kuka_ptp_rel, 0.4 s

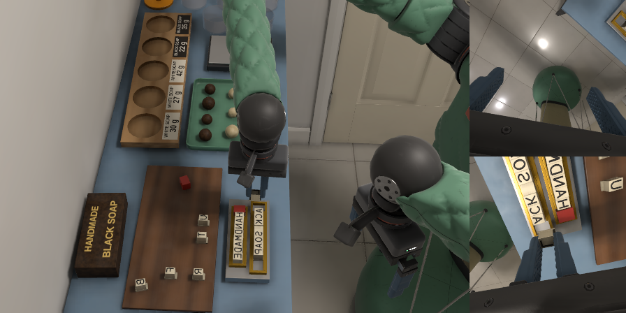R joints 116 36 -109 116 -73 78 11, 660 -62 80, 1 0 -100, 90 -44 1, 17. L joints 125 56 -99 121 -63 98 -115, 594 241 251, 0 0 -100, 0 -100 0, 110. Torso joints 493. Camera 974 611 1038, -24 -61 -76, -93 36 1

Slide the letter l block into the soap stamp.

R: PTP_REL {A1 -0.91, A2 0.17, A3 -0.13, A4 1.03, A5 -0.99, A6 -0.62, A7 -1.00}
R: GRIP(0.0)
